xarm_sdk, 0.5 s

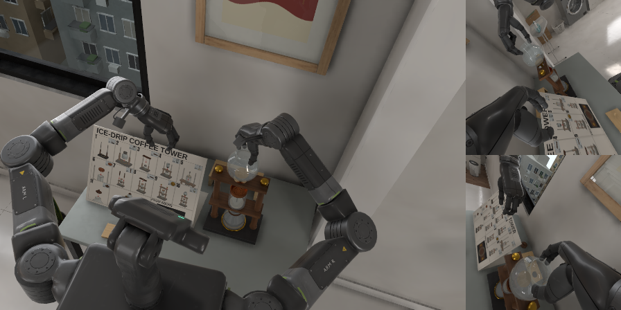R 511 -119 1149, -2 2 -100, 82 57 0, 50, tips 15 15 124, 24 80 126, 6 79 125, -10 42 56, -22 41 51. L 530 154 1083, 0 0 -100, -9 100 0, 38, tips 14 -20 125, 24 -73 125, 6 -73 126, -9 -40 65, -22 -39 59. Base. Camera -253 -151 2037, 64 6 -76, 20 -98 9
right.set_servo_cartesian([511.3, -118.8, 1148.5, -179.8, -1.7, 124.5])
right.set_gripper_position(442)
right.move_thumb(15.4, 14.7, 124.3)
right.move_index(24.4, 80.3, 125.6)
right.move_middle(6.3, 79.0, 125.3)
right.move_ring(-10.0, 42.3, 56.1)
right.move_little(-21.7, 41.2, 50.8)
left.set_servo_cartesian([530.0, 153.9, 1082.9, 179.8, 0.3, -174.7])
left.set_gripper_position(337)
left.move_thumb(14.5, -20.3, 124.6)
left.move_index(23.8, -73.4, 125.2)
left.move_middle(6.1, -73.2, 125.7)
left.move_ring(-9.5, -40.2, 65.5)
left.move_little(-21.5, -39.5, 59.4)
base.move(0.0, 0.0, 0.0)

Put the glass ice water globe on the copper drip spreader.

right.set_servo_cartesian([510.7, -119.0, 1135.6, -179.8, -1.7, 124.5])
right.set_gripper_position(312)
right.move_thumb(15.9, 35.4, 121.3)
right.move_index(23.1, 69.0, 124.4)
right.move_middle(6.3, 68.8, 123.3)
right.move_ring(-10.0, 43.3, 56.1)
right.move_little(-21.7, 42.2, 50.8)
left.set_servo_cartesian([530.0, 153.8, 1083.0, 179.9, 0.3, -174.7])
left.set_gripper_position(335)
left.move_thumb(14.6, -20.1, 124.6)
left.move_index(23.8, -73.7, 125.2)
left.move_middle(6.0, -73.3, 125.7)
left.move_ring(-9.5, -40.1, 65.5)
left.move_little(-21.4, -39.5, 59.5)
base.move(0.1, 0.2, 0.0)
